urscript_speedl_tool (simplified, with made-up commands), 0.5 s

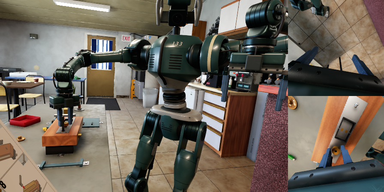R -330 268 730, 0 100 0, 65 0 76, 31. L 277 72 438, 0 100 0, 79 0 -62, 110. Base. Camera 373, 1 17 99, 100 -7 0

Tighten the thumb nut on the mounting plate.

right: speedl(in_tool([0.000, -0.001, 0.000, -0.01, 0.00, -2.05]), a=5)
right: rq_move(182)
left: speedl(in_tool([0.000, 0.000, 0.000, 0.00, 0.00, 0.00]), a=5)
left: rq_move(0)
set_base([0.000, 0.000, 0.000])
